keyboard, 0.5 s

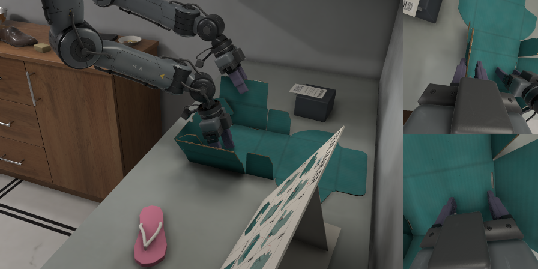R 71 651 969, 33 94 -12, -33 0 -94, 75. L 135 524 1140, 51 83 -23, -36 -4 -93, 24. Base. Camera 670, 0 52 85, 100 0 0

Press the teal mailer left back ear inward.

L> d28 r35 w1 i4 j9 z12
